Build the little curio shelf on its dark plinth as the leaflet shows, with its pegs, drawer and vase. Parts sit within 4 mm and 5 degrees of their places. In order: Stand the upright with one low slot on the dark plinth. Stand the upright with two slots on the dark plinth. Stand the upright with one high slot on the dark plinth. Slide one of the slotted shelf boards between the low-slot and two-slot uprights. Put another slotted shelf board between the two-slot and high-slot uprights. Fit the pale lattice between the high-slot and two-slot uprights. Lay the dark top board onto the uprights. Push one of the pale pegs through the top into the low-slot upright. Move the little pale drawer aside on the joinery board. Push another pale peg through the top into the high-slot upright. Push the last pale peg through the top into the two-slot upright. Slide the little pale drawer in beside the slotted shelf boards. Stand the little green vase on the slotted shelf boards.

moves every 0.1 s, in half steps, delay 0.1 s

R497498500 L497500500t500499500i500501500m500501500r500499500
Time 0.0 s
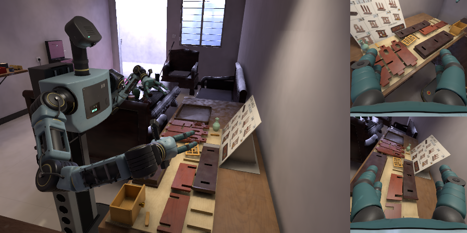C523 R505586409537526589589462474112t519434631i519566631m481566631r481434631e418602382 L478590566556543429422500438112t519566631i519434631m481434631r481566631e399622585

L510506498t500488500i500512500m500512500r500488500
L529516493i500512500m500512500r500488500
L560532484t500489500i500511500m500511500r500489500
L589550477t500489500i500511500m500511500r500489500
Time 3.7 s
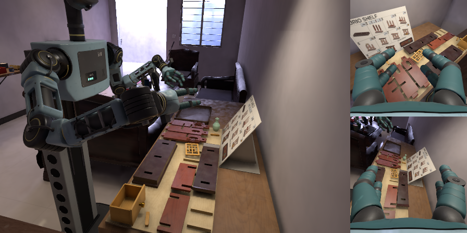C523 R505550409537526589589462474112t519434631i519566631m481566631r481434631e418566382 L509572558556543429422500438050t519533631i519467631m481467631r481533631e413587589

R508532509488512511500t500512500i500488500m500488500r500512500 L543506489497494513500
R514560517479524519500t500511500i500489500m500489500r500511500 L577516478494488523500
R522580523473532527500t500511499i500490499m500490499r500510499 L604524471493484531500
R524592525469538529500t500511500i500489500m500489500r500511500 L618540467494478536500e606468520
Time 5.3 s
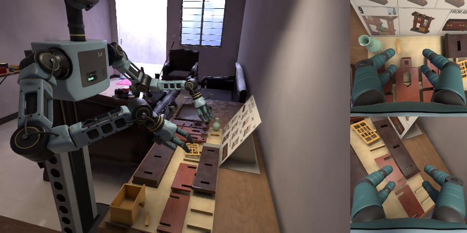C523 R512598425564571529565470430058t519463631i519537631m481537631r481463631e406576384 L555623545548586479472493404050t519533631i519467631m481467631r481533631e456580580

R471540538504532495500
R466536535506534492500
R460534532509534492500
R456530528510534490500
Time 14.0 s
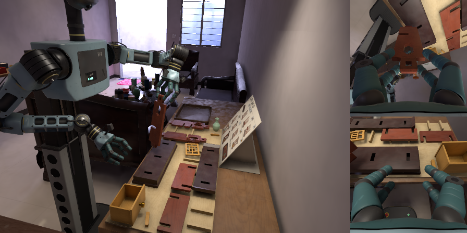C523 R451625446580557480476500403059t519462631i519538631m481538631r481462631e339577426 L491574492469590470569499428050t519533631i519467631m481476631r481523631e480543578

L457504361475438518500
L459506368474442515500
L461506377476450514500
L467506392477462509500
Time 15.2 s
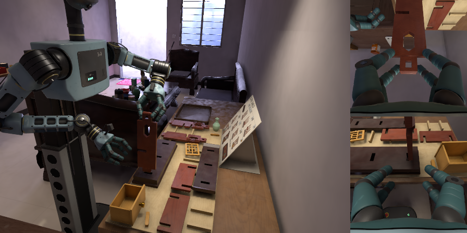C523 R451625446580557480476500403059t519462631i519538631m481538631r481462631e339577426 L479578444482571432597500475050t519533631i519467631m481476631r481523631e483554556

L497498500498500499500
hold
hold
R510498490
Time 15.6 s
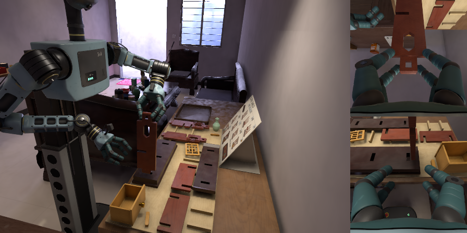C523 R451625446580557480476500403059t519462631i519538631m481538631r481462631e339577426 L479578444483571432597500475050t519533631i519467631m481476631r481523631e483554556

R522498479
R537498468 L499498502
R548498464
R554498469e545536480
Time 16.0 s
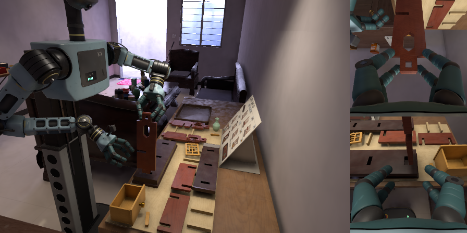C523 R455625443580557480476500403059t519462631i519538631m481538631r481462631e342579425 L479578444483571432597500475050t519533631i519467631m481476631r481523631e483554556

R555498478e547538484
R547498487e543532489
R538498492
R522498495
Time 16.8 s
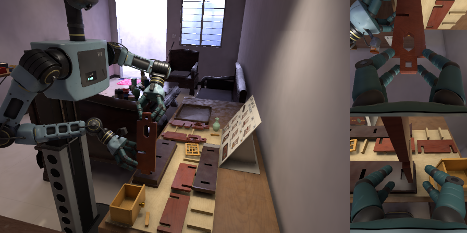C523 R467625438580557480476500403059t519462631i519538631m481538631r481462631e352587422 L479578444483571432597500475050t519533631i519467631m481476631r481523631e483554556

hold
hold
R499498504
hold
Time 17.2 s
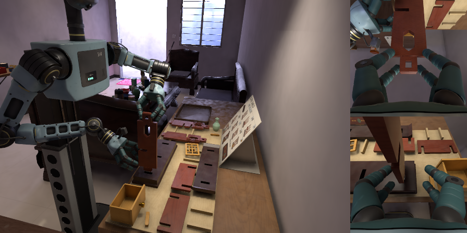C523 R467625438580557480476500403059t519462631i519538631m481538631r481462631e352587422 L479578444483571432597500475050t519533631i519467631m481476631r481523631e483554556

hold
R499500502
hold
hold
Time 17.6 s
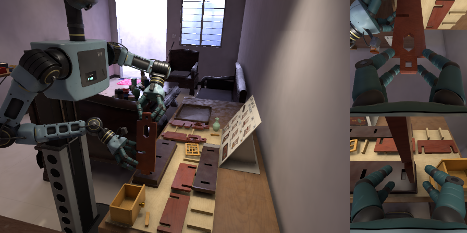C523 R467625438580557480476500403059t519462631i519538631m481538631r481462631e352587422 L479578444483571432597500475050t519533631i519467631m481476631r481523631e483554556

Rt500509500i500492500
Rt500519501i500488501
Rt500519501i500488501
Rt500517500i500489501
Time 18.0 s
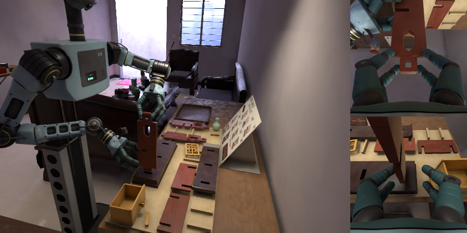C523 R467625438580557480476500403039t519475632i519530632m481538631r481462631e352587422 L479578444483571432597500475050t519533631i519467631m481476631r481523631e483554556

Rt500509499i500488499
Rt500504499i500488499
hold
hold
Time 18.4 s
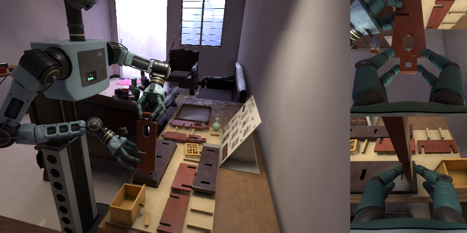C523 R467625438580557480476500403014t519486631i519517632m481538631r481462631e352587422 L479578444483571432597500475050t519533631i519467631m481476631r481523631e483554556

hold
R497500503
R499500507504500498500 L497498500503500500500
R500502510507500498500 L497500500506500499500
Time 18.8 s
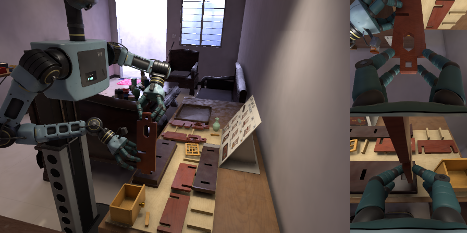C523 R467625439580557480476500403011t519486631i519514631m481538631r481462631e352587422 L479578444483571432597500475050t519533631i519467631m481476631r481523631e483554556

R501504511508502499500 L498500499507500498500
R501504511508502499500 L498500499507500498500
R503504513507500498500 L500500500508502496500
R501502514508500496500 L497500500508502496500
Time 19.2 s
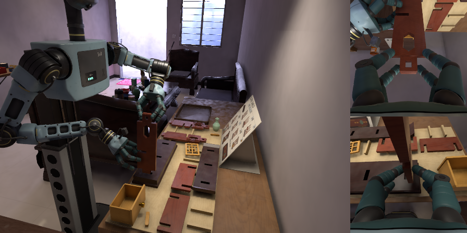C523 R468626440580557482475505403011t519486631i519514631m481538631r481462631e352588423 L479578444483574435597500475050t519533631i519467631m481476631r481523631e483553555

R500502513508500496500 L497500500508500499500
R500506510507500498500 L497502500507500498500
R499510507 L497506500
R499512504 L497510500
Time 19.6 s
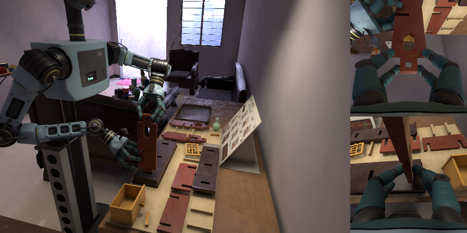C523 R468627442581557485475509404011t519486631i519514631m481538631r481462631e352588424 L479579444484577438597500475050t519533631i519467631m481476631r481523631e484552553

R499512502 L499512502
R499512502 L499512502500500500500
R499514502 L499512502
R499514502 L499512502
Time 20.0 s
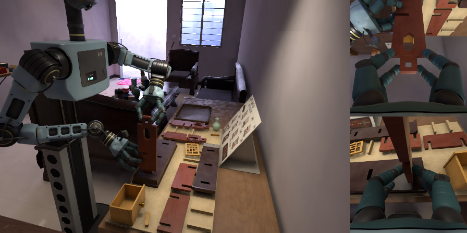C523 R468629443581557485475510404011t519486631i519514631m481538631r481462631e352588425 L479581444484577439597500475050t519533631i519467631m481476631r481523631e484552552

R499514502 L497512500
R497514500 L497512500
R497512500e504502495 L496514502
R497512500 L497514503
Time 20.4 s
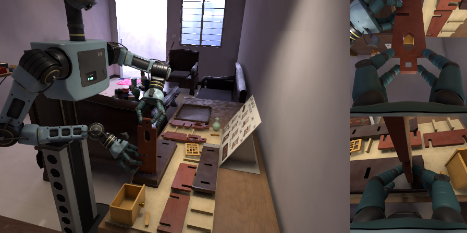C523 R468632443581557485475510404011t519486631i519514631m481538631r481462631e352588426 L479584443484577439597500475050t519533631i519467631m481476631r481523631e484553552

R499510502 L497510503
R499508502502500501500
hold
L499500502
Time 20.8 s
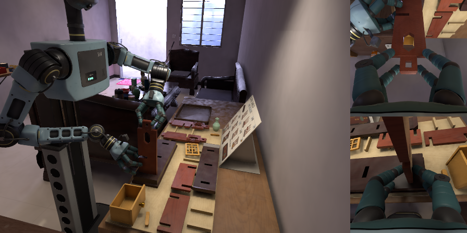C523 R468633443581557485475510404011t519486631i519514631m481538631r481462631e353589425 L479585444484577439597500475050t519533631i519467631m481476631r481523631e483554553

hold
hold
Rt500492500i500508500m500485500r500515500 L497500500m500509498r500491498
Lm500501500r500499500
Lt500502500i500498500m500498500r500502500
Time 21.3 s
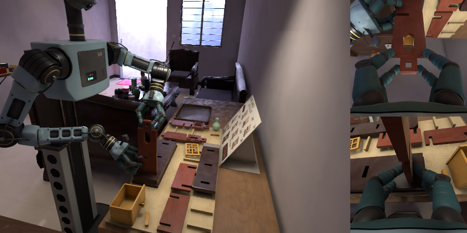C523 R468634443581557485475510404018t519482631i519517631m481532632r481468632e353589425 L479585444484577439597500475050t519533631i519467631m481476631r481524631e483554553

Lt500499500i500501500m500498500
Lt500499500i500501500
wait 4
Rm500499500
R492498504 L497494503
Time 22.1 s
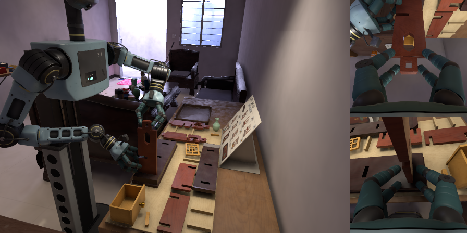C523 R468634443581557485475510404027t519478631i519522631m481523631r481477631e353589425 L479586444484577439597500475050t519533631i519467631m481474631r481526631e483554553

R479498506 L499484507
R463498511 L503470515500500497500
R443500515 L510460529499502494500
R435500516e449462512 L523462550499504486500m500499500r500501500
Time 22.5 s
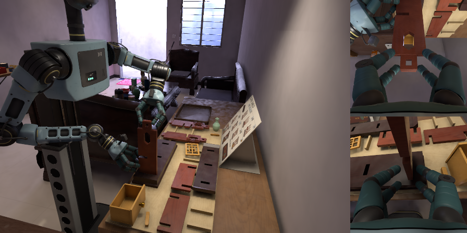C523 R466633443581557485475510404027t519478631i519522631m481522631r481477631e350587426 L480583444484577439597500475049t519533631i519467631m481474631r481526631e483553553

R440500516e456464510 L543478577495508475500m500493500r500506500
R459500513e469474506 L559496598492510465500
R478498508e485486506 L571510613492512460500r500505500
Re495494503 L572516617494514454500r500503500
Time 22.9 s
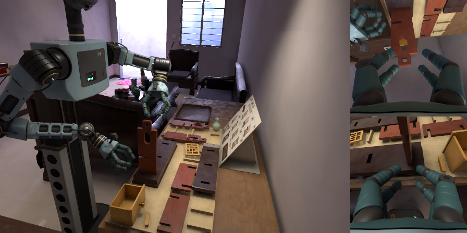C523 R456634446581557485475510404027t519478631i519522631m481522631r481477631e343581428 L486579455492577437595487471049t519533631i519467631m481470631r481530631e482551565

L571522618498516452500
R497500500 L570528617504516451500
L569534614508516452500
L569536611511516452500
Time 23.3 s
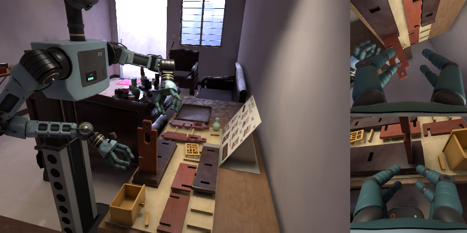C523 R455633446581557485475510404027t519478631i519522631m481522631r481477631e342580428 L499582476508576435585461464049t519533631i519467631m481468631r481532631e474549584

L571538613514516449500
L571540613518516450500e448474563
L569542614522518451500
L569546611527520452500
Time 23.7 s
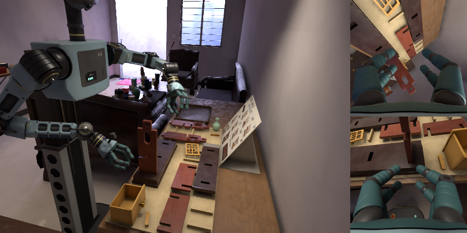C523 R455633446581557485475510404027t519478631i519522631m481522631r481477631e342580428 L512589495524576439566442453049t519533631i519467631m481468631r481532631e465546597

L569548611529520452500
L570548610532522451500
L570550610535522454500
L569554608538524457500
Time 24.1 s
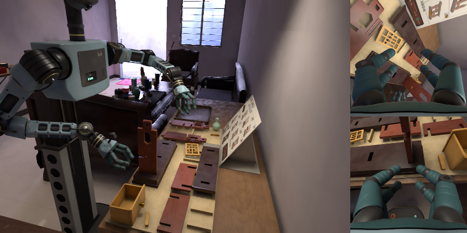C523 R455633446581557485475510404027t519478631i519522631m481522631r481477631e342580428 L525597515538576448541435436049t519533631i519467631m481468631r481532631e458544604

L567554607543524457500
L567556607546524460500
L566558606547524461500
L565562603548526464500
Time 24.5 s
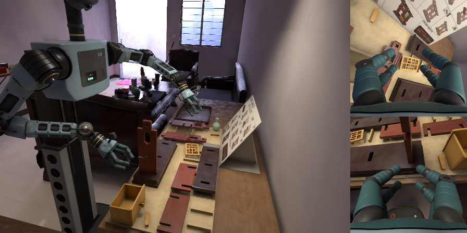C523 R455633446581557485475510404027t519478631i519522631m481522631r481477631e342580428 L537607534551576459515445418049t519533631i519467631m481468631r481532631e455543606

L565566600551528467500
L564568599551528469500
L563570596553528471500e523520478
L557566588550524474500
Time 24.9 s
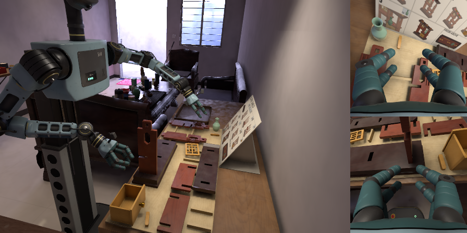C523 R455633446581557485475510404027t519478631i519522631m481522631r481477631e342580428 L549618552560575472492471405049t519533631i519467631m481468631r481532631e456546604

L547552572541520479500
L532534547528514484500
L517516524
hold
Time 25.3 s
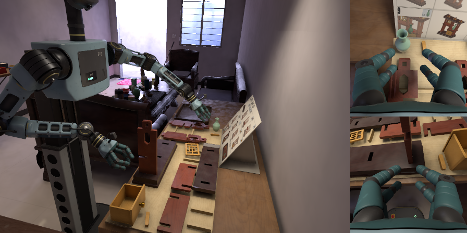C523 R455633446580557485475510404027t519478631i519522631m481522631r481477631e342580428 L558628566567572481477497403049t519533631i519467631m481468631r481532631e460549601

L500500500503500500500
hold
hold
hold
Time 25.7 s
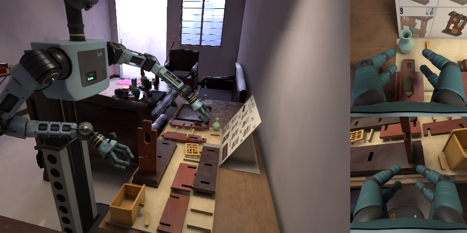C523 R455633446581557485475510404027t519478631i519522631m481522631r481477631e342580428 L559629567567572483475500403049t519533631i519467631m481468631r481532631e460550600

hold
R497500497 L498496496
R497500495
hold
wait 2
